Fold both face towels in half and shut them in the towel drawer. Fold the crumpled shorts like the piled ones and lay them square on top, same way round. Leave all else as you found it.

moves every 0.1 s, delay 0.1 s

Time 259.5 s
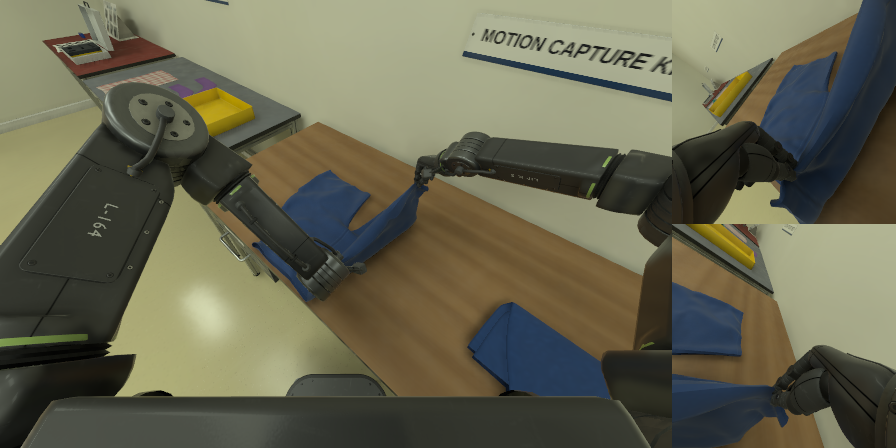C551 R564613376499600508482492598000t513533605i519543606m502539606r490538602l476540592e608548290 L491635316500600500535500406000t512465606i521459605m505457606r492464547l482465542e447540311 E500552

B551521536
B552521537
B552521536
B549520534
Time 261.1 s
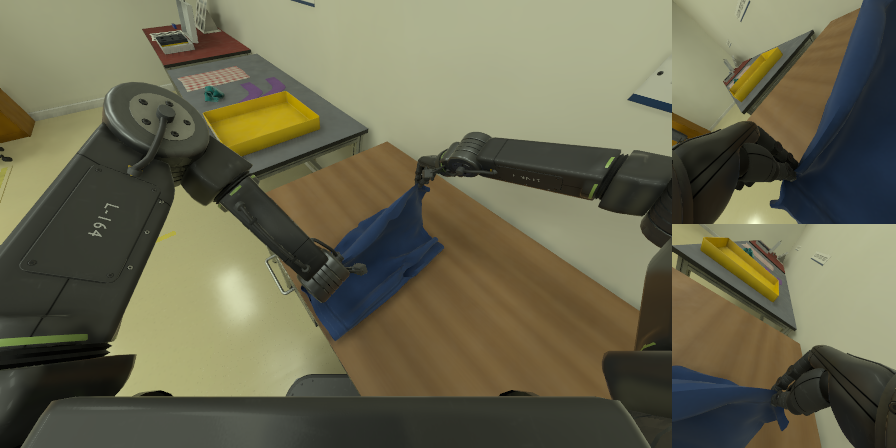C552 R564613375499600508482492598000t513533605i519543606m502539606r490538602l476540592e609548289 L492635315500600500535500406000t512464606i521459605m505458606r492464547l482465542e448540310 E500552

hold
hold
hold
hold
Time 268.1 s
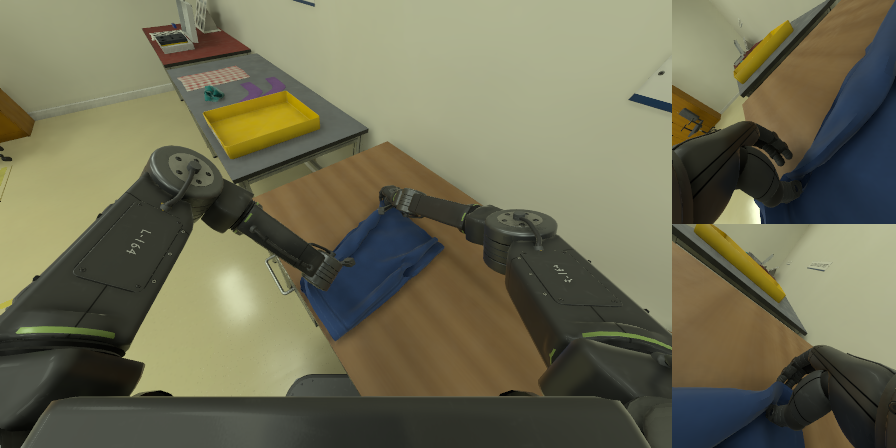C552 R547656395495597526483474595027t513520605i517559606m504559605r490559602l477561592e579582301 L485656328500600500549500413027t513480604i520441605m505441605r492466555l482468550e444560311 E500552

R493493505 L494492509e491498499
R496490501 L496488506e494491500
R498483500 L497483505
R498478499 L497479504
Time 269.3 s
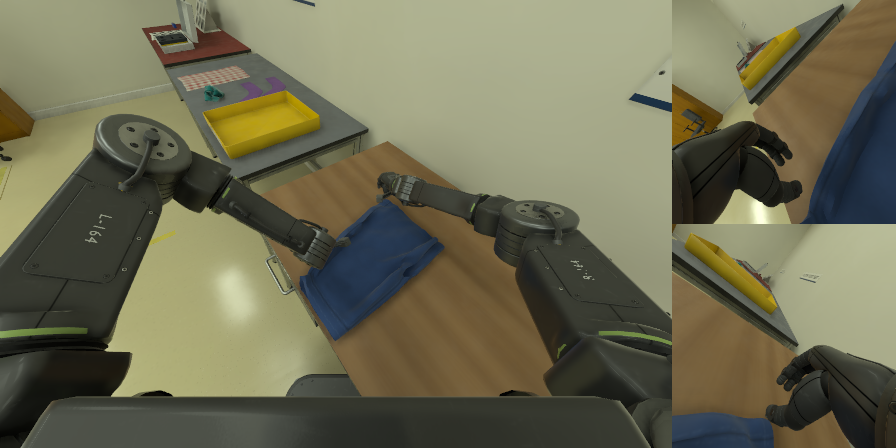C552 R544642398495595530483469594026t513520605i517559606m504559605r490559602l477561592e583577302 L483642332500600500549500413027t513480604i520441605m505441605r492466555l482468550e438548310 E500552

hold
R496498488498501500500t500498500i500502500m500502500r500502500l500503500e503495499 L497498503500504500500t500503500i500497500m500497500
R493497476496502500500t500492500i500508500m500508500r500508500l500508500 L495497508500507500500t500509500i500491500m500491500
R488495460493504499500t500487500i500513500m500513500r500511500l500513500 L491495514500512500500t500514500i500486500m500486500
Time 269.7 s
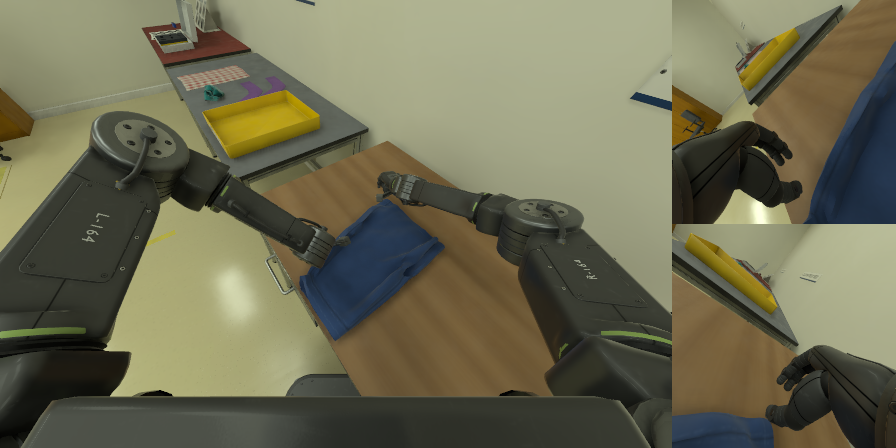C552 R544642396495595529484470594028t513519605i517560606m504560605r490560602l477562592e584577302 L482642333500600500547500412029t513481604i520440605m505439605r492466555l482468550e438548310 E500552

R486494449490506499500t500483500i500517500m500515500r500514501l500515499 L489495517500515500500t500517500i500484500m500484500
R483493442489506499500m500513500r500513500l500511498 L488493520500518500500e475495494
R482492439488506499500 L487493521500519500500e472500493
R482492438488506499500 L487493522500519500500e467504491
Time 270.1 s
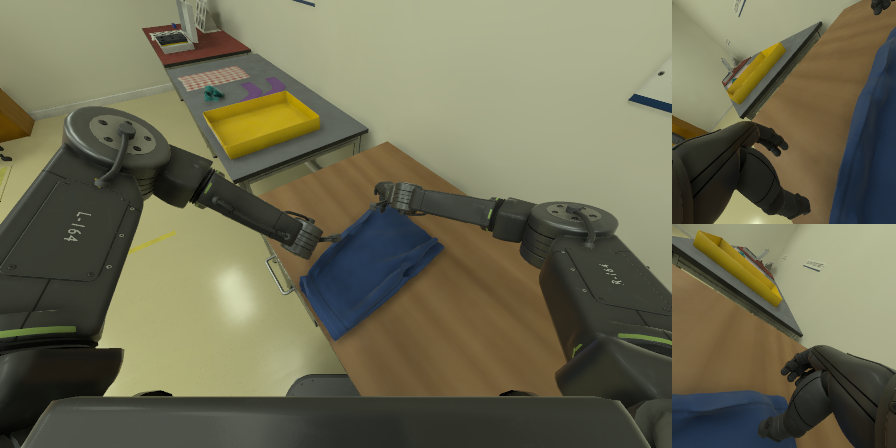C552 R539641380497598520489479597062t513502605i518577606m503576606r490576603l477578590e591575298 L479641339500600499532500405063t513498604i520423605m505423605r492466555l482468550e433546309 E500552

R482492439488506499500 L487493521501519500500e468506490
R483493442488506499500 L488494520501518500500e471509490
R485494447489506499500 L489494518501516499500e473508490
R488495457490505499500 L491495515500513499500e478508491
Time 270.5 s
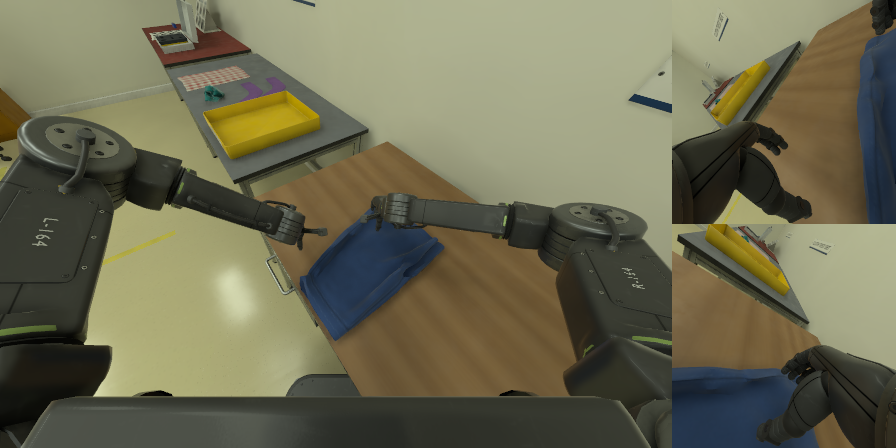C552 R534638361499600508496492600065t513501605i518578606m503578606r490578602l477579590e597573296 L475639346499600500511500401065t513500604i520422605m505422605r492466555l482468550e422547306 E500552

R491496467492503499500 L493496511500510499500e484506493
R494498479495502499500 L495497507e491506496
L498498503501503500500
hold
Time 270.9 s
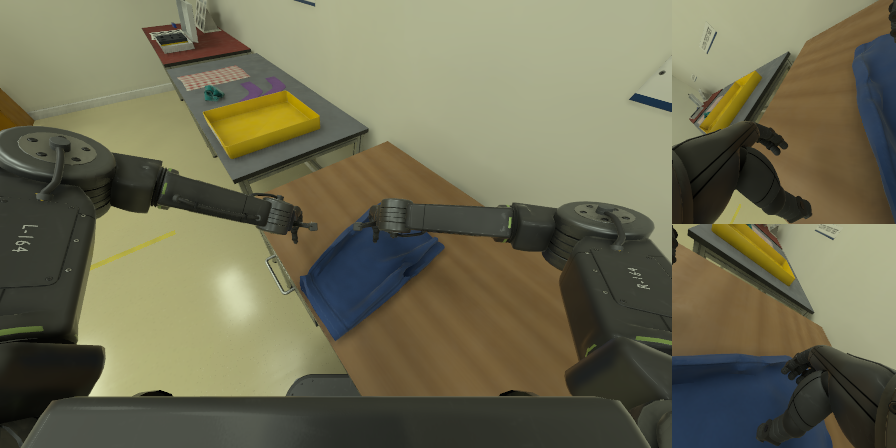C552 R531637350500600501500499600065t513501605i518578606m503578606r490579602l477579590e598572296 L473637350500600500500500400065t513500604i520422605m505422605r492466555l482468550e416549304 E500552

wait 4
R500499500
L501500498
hold
hold
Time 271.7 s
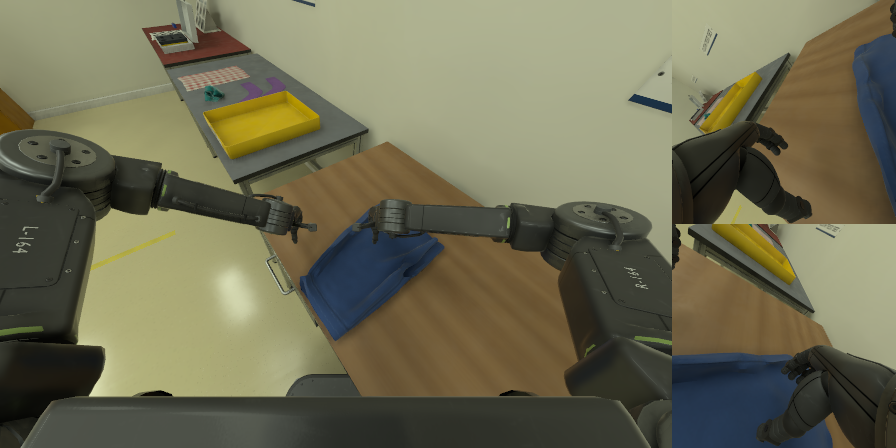C552 R531638350500600500500500600065t513501605i518578606m503578606r490579602l477579590e597572296 L473638350500600500499500400065t513500604i520422605m505422605r492466555l482468550e416550303 E500552

L500499499
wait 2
B500502498
B500506491
B501513481
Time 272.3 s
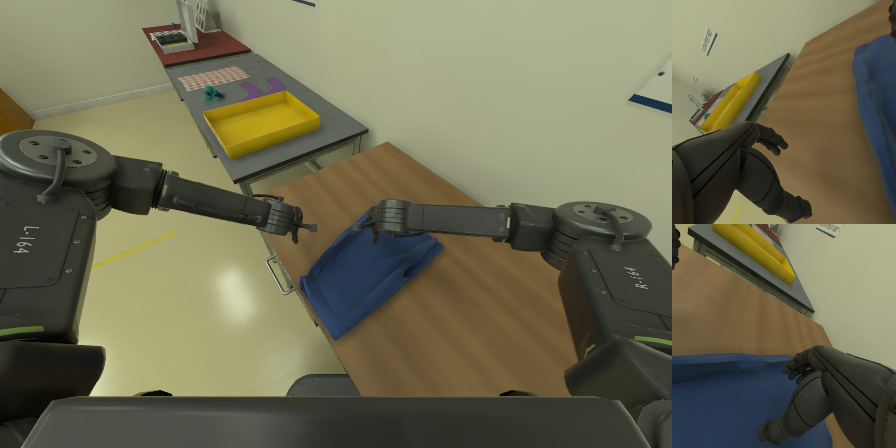C552 R531638350500600500500500600065t513501605i518578606m503578606r490579602l477579590e597572296 L473638350500600500499500400065t513500604i520422605m505422605r492466555l482468550e416550303 E500552

B502521470
B502529461
B503535452
B504541443
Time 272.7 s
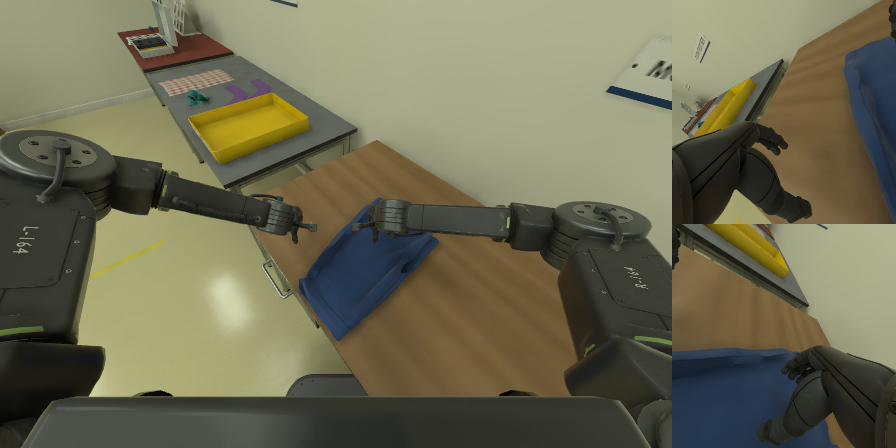C552 R530638350500600500500500600065t513501605i518578606m503578606r490579602l477579590e596572296 L473638350500600500499500400065t513500604i520422605m505422605r492466555l482468550e415550303 E500552

B504546435
B505550429
B506554425
B506557421
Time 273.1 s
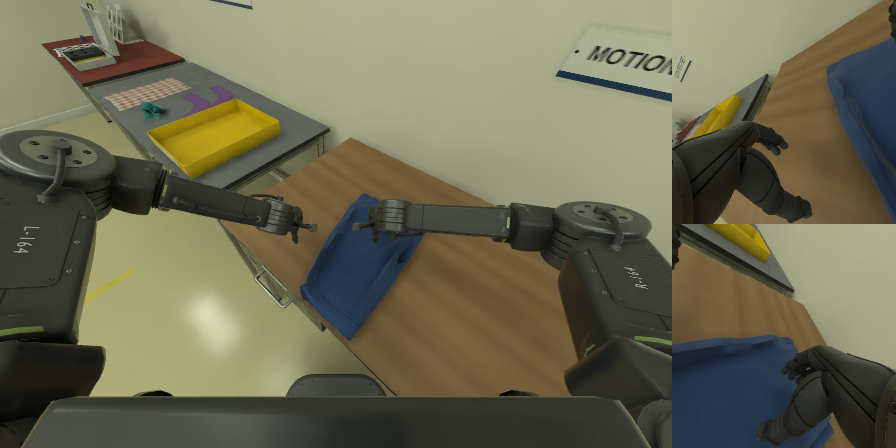C552 R531638350500600500500500600065t513501605i518578606m503578606r490579602l477579590e597572296 L473638350500600500499500400065t513500604i520422605m505422605r492466555l482468550e415550304 E500552

B506559418
B507559416
B508559416
B507559418
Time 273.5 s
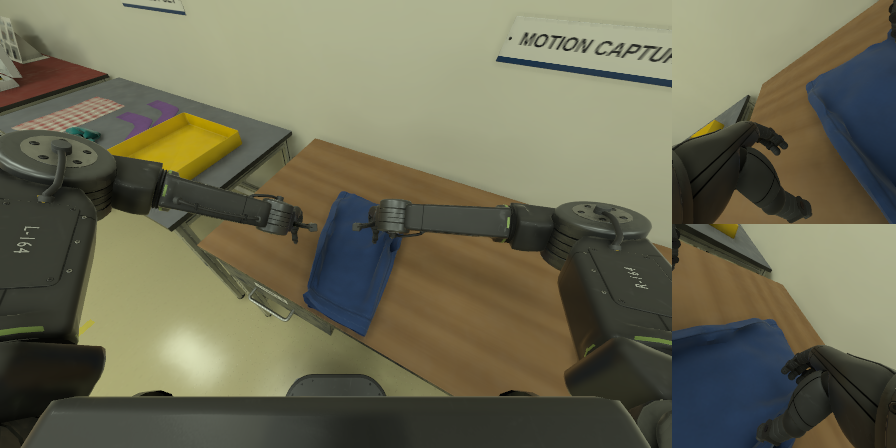C551 R531638350500600500500500600065t513501605i518578606m503578606r490579602l477579590e597572296 L473638351500600500499500400065t513500604i520422605m505422605r492466555l482468550e416550304 E500552

B506557421
B506554425
L500499498500500500500 B506550430
B505545436
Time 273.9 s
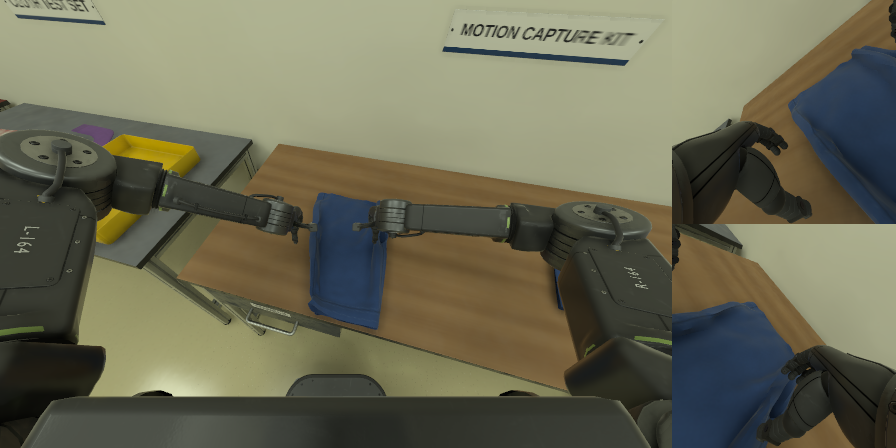C551 R531638350500600500500500600065t513501605i518578606m503578606r490579602l477579590e598572296 L474638350500600500499500400065t513500604i520422605m505422605r492466555l482468550e416550304 E500552

B504540443
B503534452
B502527461
B501520471
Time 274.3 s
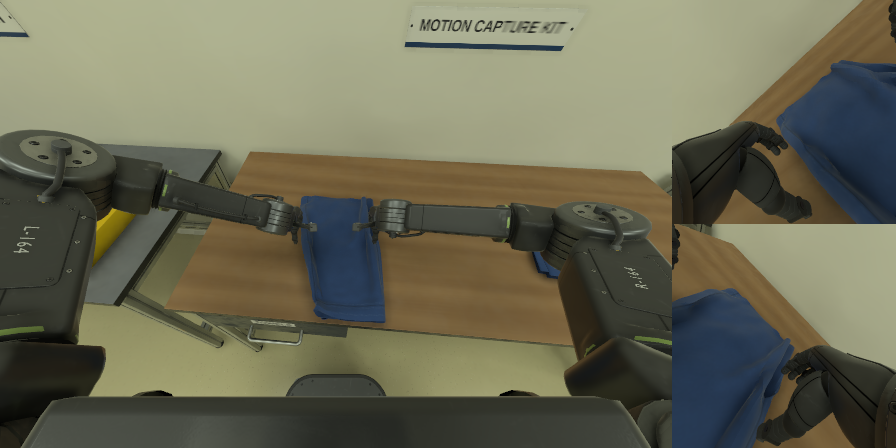C552 R531638350500600500500500600065t513501605i518578606m503578606r490579602l477579590e598572296 L474638350500600500499500400065t513500604i520422605m505422605r492466555l482468550e416550303 E500552

B500514482
L502499499 B500506492
hold
hold
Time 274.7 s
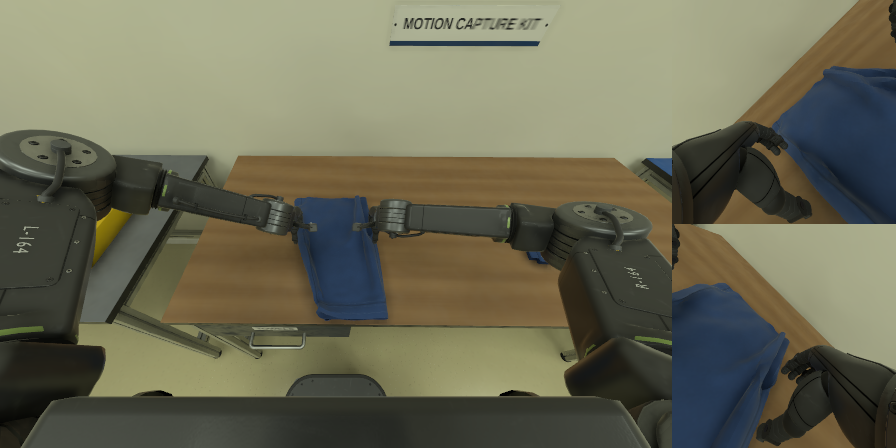C552 R531638350500600500500500600065t513501605i518578606m503578606r490579602l477579590e598572296 L474638350500600500499500400065t513500604i520422605m505422605r492466555l482468550e416550303 E500552

hold
hold
hold
R496504503 L502504503e501509501
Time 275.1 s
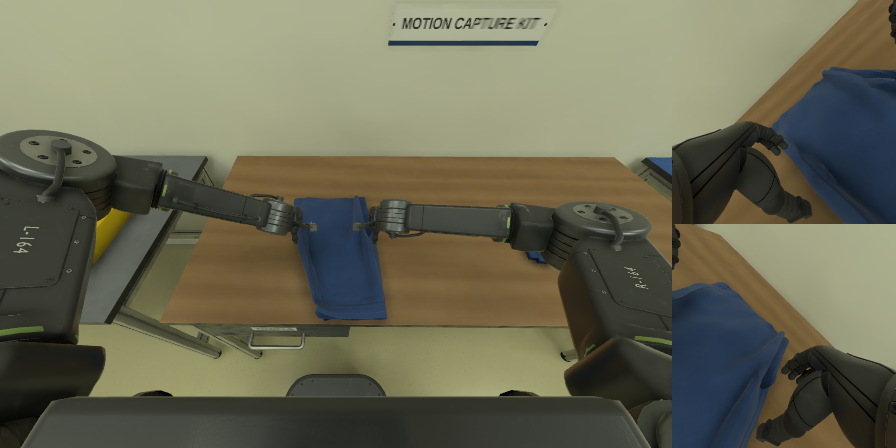C552 R531638350500600500500500600065t513501605i518578606m503578606r490579602l477579590e597572296 L473638350500600500499500400065t513500604i520422605m505422605r492466555l482468550e415550303 E500552

R492509507 L507509507e504517503
R488517511e490505505 L510517512e510523505
R485522513e478513509 L512522514e516524507
R486526513 L511527513e518522507
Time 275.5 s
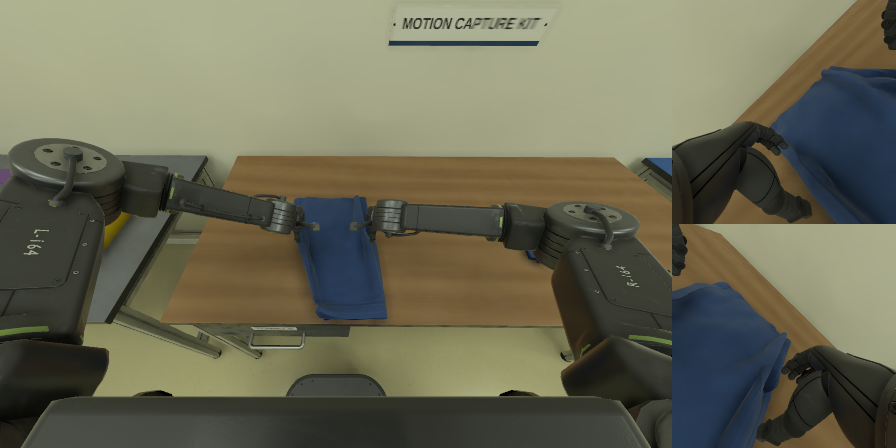C552 R529640352500600500500500600065t513501605i518578606m503578606r490579602l477579590e595573297 L475640352500600500499500400065t513500604i520422605m505422605r492466555l482468550e417553304 E500552

R487528510 L510528510
R491528507 L507528507
R494527504 L505526504
R496523501 L503522501e505525498
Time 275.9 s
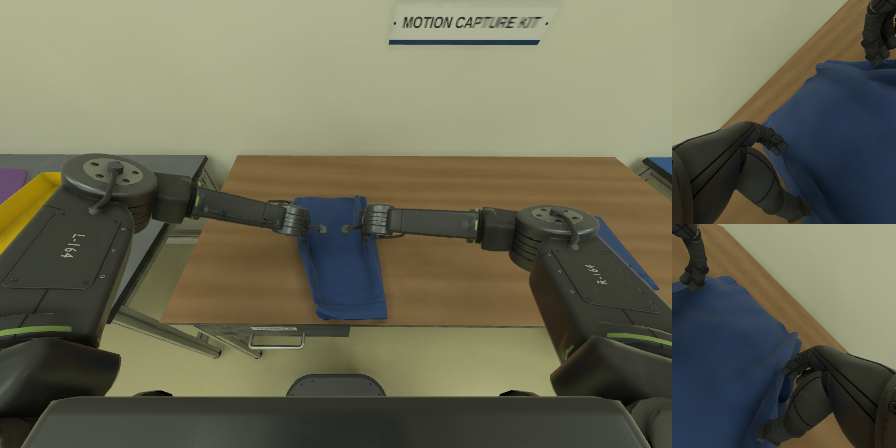C552 R525649356500600499500501600065t513501605i518578606m503578606r490579602l477579590e588578299 L478649356500600500499500400065t513500604i520422605m505422605r492466555l482468550e423560306 E500552

R498518500 L501518500e501524496
Le500516497
R500505499
R500501499 L500501499
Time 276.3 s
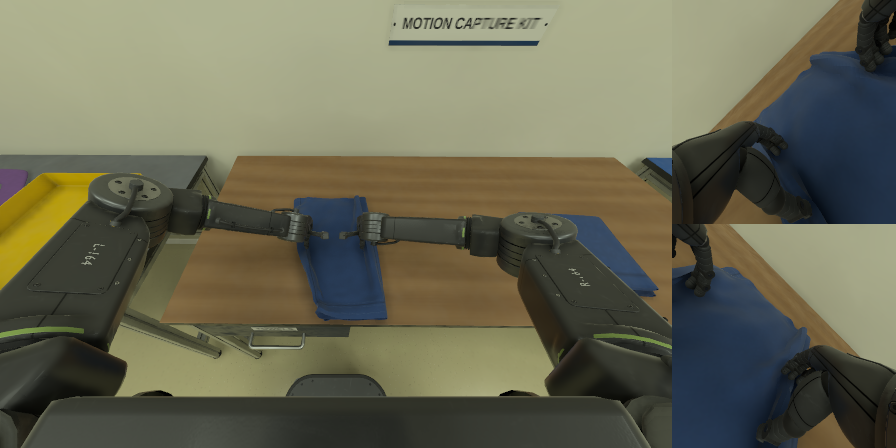C552 R524656357500600500500500600065t513501605i518578606m503578606r490579602l477579590e585582299 L479656357500600500499500400065t513500604i520422605m505422605r492466555l482468550e424568305 E500552

hold
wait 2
L500500499
R500501499 L500501499
R500502499 L500502499
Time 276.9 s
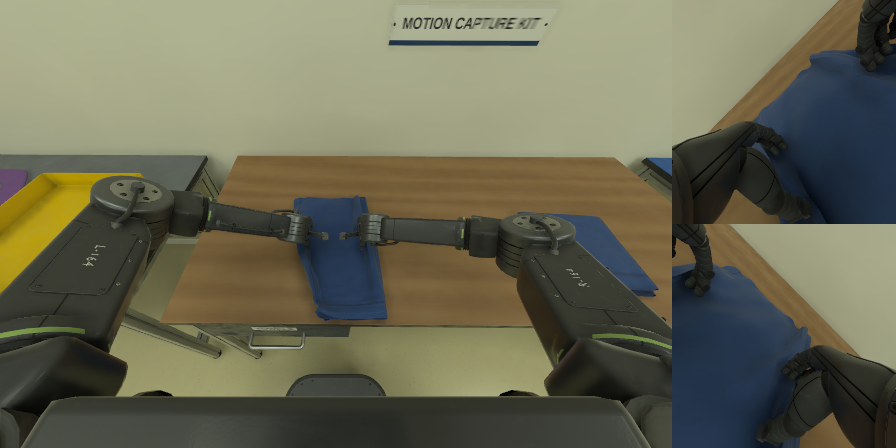C552 R524657357500600500500500600065t513501605i518578606m503578606r490579602l477579590e585582299 L479657357500600500499500400065t513500604i520422605m505422605r492466555l482468550e424568305 E500552

R500503499 L500502499
R500503499 L500503499
R500503499
R500503499 L500503499
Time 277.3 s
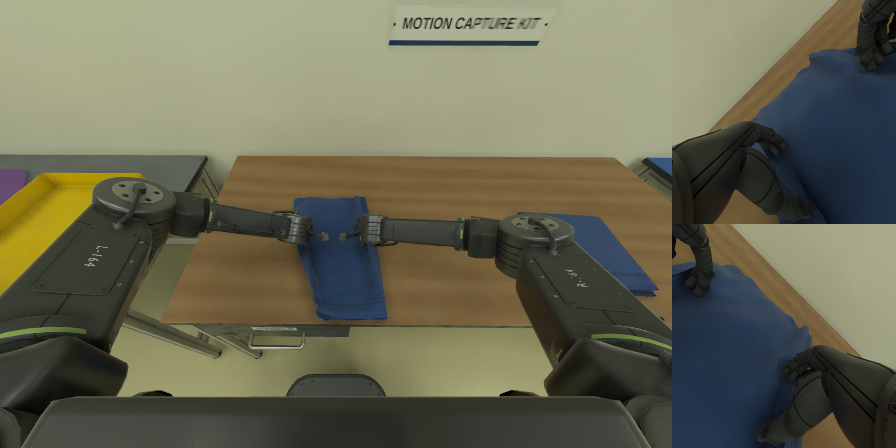C552 R523657357500600500500500600065t513501605i518578606m503578606r490579602l477579590e584583299 L479658357500600500499500400065t513500604i520422605m505422605r492466555l482468550e424569305 E500552

R500503499 L500502499
R500503499 L500503499
R500503499 L500503499
R500503499 L500503499
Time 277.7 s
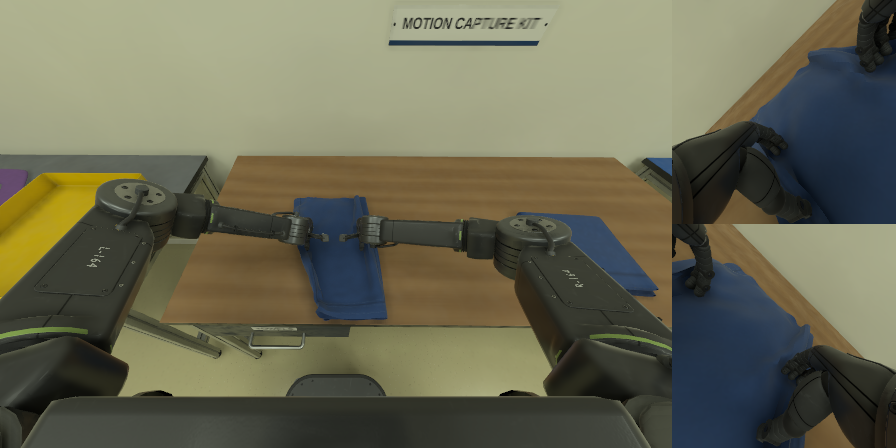C552 R524659357500600500500500600065t513501605i518578606m503578606r490579602l477579590e584583299 L479659357500600500499500400065t513500604i520422605m505422605r492466555l482468550e424570305 E500552

L500503499
hold
hold
L500502499i500499500
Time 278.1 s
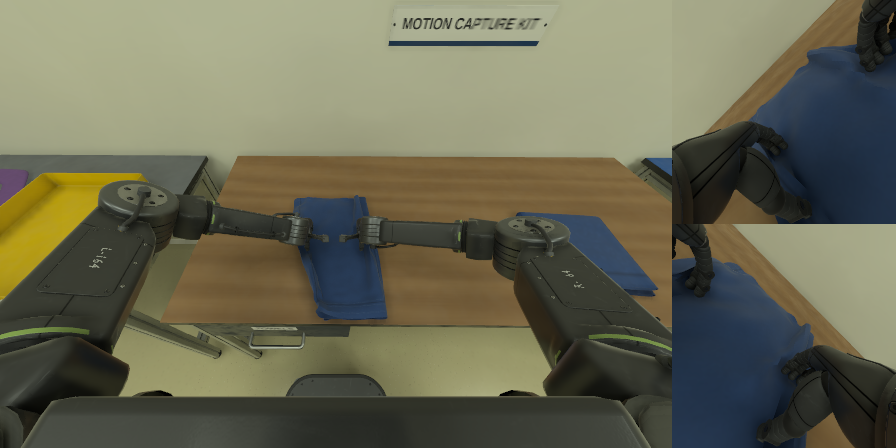C551 R524659357500600500500500600065t513501605i518578606m503578605r490579602l477579590e584584299 L479659358500600500499500400065t513500604i520422605m505422605r492466555l482468550e425571306 E500552

Lt499499501
hold
Ri500500499m500500499 Lm501499501
Rt500502500i500499500m500497500r500497500l500493502 Lt500498500i500502500m501503501
R500502499t500505500i500496500m500495500r500495500l500490502 Li500505500m500505500
Ri500494500r500495500
